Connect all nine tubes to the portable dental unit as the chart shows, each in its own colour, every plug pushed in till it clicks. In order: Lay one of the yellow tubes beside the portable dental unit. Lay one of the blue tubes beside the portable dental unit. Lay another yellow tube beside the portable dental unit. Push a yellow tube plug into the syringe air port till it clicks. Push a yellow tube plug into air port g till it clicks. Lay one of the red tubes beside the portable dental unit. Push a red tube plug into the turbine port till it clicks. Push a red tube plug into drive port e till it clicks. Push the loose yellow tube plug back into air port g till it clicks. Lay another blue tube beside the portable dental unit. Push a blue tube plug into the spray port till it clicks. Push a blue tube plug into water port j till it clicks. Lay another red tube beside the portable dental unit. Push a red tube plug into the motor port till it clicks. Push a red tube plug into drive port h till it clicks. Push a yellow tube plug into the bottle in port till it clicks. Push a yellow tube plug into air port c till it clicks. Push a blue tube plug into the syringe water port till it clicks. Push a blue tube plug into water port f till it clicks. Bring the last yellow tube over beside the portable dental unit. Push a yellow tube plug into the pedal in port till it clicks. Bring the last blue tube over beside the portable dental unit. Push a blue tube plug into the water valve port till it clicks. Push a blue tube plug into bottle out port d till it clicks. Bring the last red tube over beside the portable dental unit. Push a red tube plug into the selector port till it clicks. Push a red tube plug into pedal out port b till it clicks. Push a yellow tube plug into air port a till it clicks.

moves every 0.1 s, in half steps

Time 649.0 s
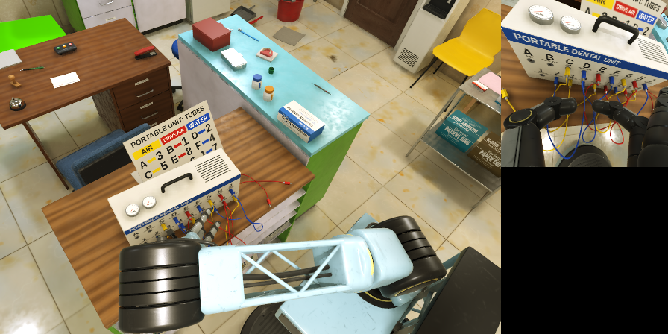C553 R464775371476568569580474553023t500476658i530625657m500522660r470624657e479620285

hold
R501488501491502497500t500498500m500501500
R506476506484504493500m500502500
R523470522476510493500
R540470536472516498500e520420603
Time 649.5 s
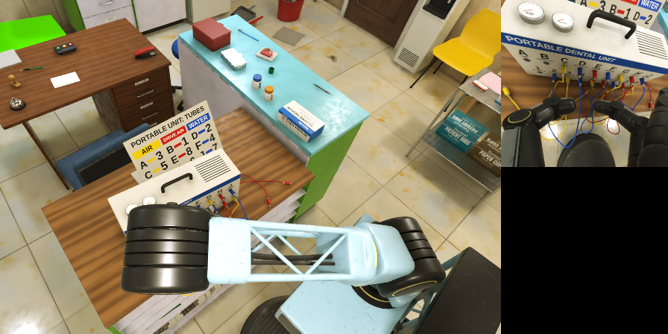C553 R468770374482577561583478552026t500474658i530625657m500524660r470624657e481609294

R548476546475520500500e520434606
R555486550480520503500e519450610
R556492548483522506500
R560496550485524507500
R560496553486524509500
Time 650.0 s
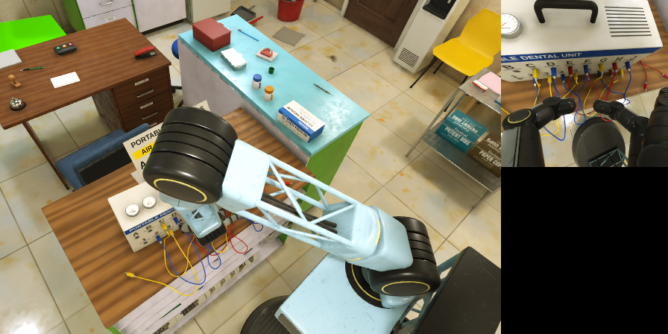C553 R483767387489586550593490537027t500474658i530625657m500524660r470624657e487596324

R563498553487524507500
R562498551487524507500
R563500553487524507500e545482612
R566500555487526507500e550484609
R568500557487528507500e559484606
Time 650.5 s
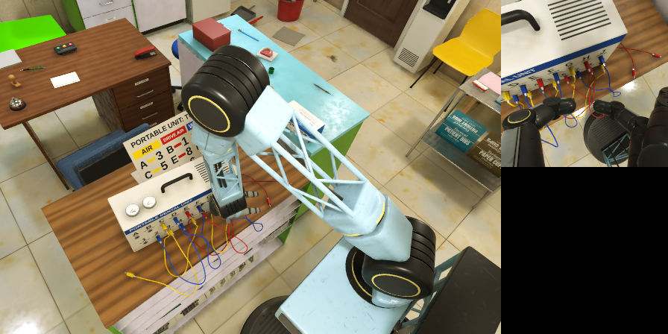C553 R500767401494590543599500514027t500474658i530625657m500524660r470624657e498591355

R569500558487528507500e567486606
R575498561487530507500e573486600
R578498564487532507500e578486595
R580498566487532507500e582488590
R581498569487534504500e582490582
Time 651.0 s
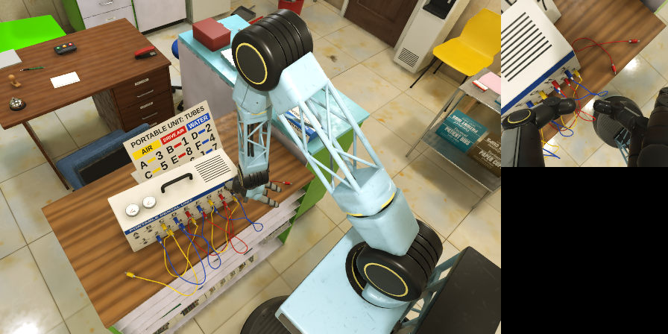C553 R521767419499594533598507483027t500474658i530625657m500524660r470625657e517588382

R581500569487536504500e581494572
R581500569489536506500e576496562
R583500569489534503500e568498554
R583498569490534502500
R581500569490536502500
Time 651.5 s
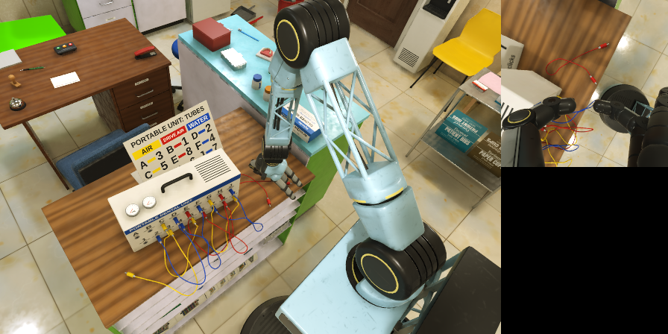C553 R544767438505597522587506451027t500474658i530625657m500524660r470624657e537587398

R581500569492536500500
R579502568492536500500
R573508565493536499500
R565520560493536496500
R552536553493536496500
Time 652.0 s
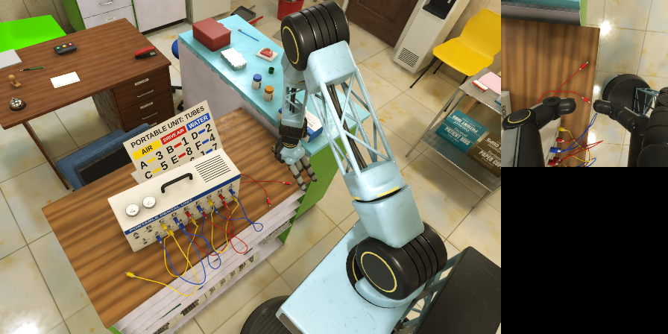C553 R564770455512599511564501423027t500474658i530625657m500524660r470624657e541594406

R538550547493536496500e467574529
R528562540493536493500e455592526
R515576534494534492500e444606521
R502588527494532492500e441618518
R493592521494530492500
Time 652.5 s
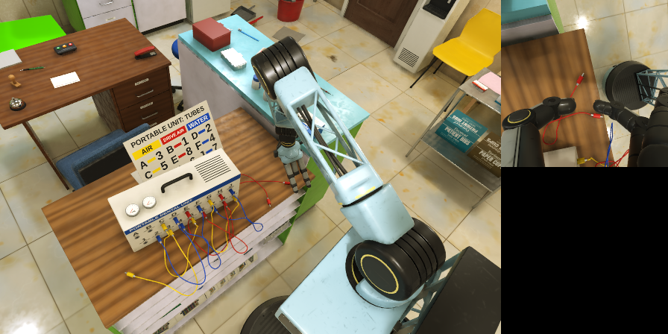C553 R568791465519598498535491407027t500474658i530625657m500524660r470624657e529620413

R492588517497528492500
R493572513498522493500
R495548509499514496500
R497524503
R500508500501502501500
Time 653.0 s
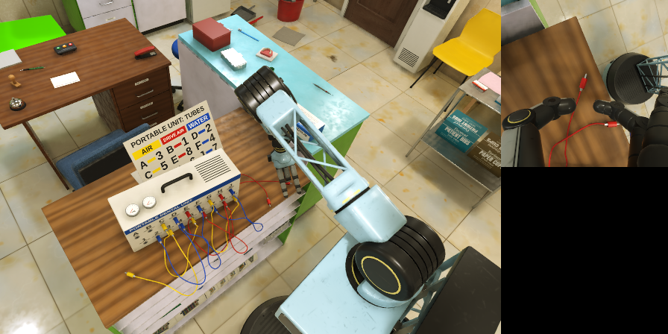C553 R567805467523597492521487403027t500474658i530625657m500524660r470624657e521643414

hold
hold
hold
R507518501
R513538501
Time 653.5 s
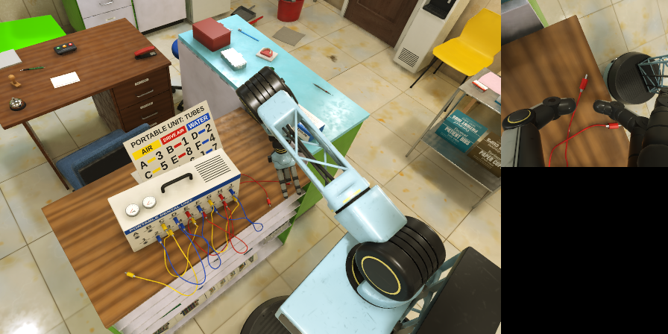C553 R568808467522597493520488403027t500474658i530625657m500524660r470624657e522644415

R518554498500502500500
R520558500
R517554500
R513544498500502500500
R507536498
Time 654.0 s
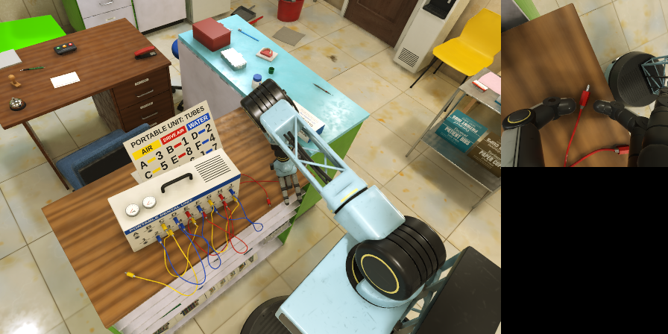C553 R572822467523597492518487403027t500474658i530625657m500524660r470624657e525656419

R503528500
R500514500
R500510497t500498502
Rt500502502m500496500
Rt500503503m500495500
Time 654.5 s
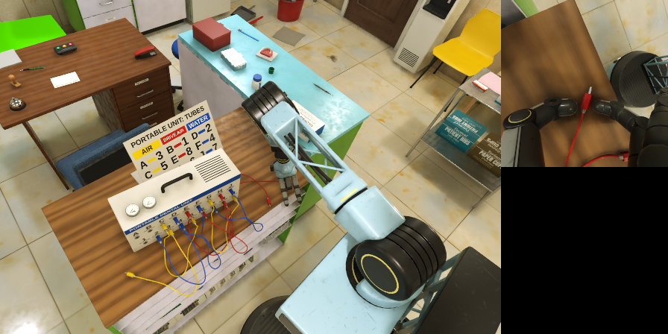C553 R572824468522597493518489402022t500477655i530625657m500523660r470624657e526659419

Rm500495500
Rt500502502m500495499
Rm500495500
Rt500501502m500495500
Rt500502502m500495500
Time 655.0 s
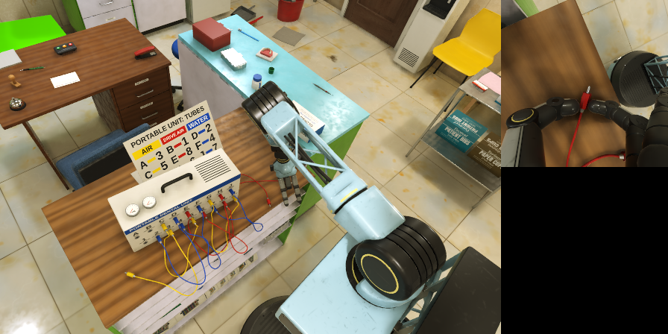C553 R572823468522597493518489402012t500480656i530625657m500516660r470624657e526659419

Rm500499500
Rt500499501i500499501m500497498r500499501
Rt500503499i500496503m500490495r500494505
Rt500506497i500492506m500484491r500493506
Rt500508497i500492506m500485491r500492506
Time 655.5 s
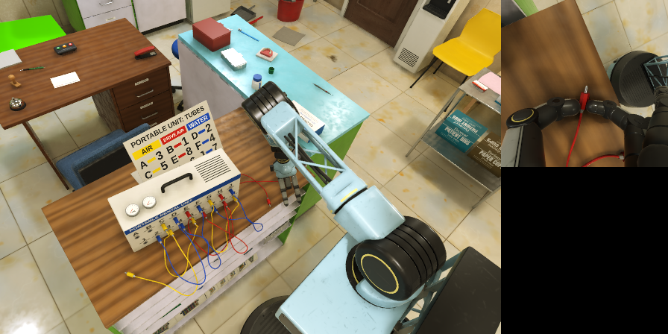C553 R572824468522597493518488402008t500481655i530619662m500512659r470619662e526659419

Rt500509497i500492506m500485491r500492506
Ri500492506m500485492r500492506
Rt500508498i500492505r500492505
Ri500492505r500492505
Ri500492505r500492505
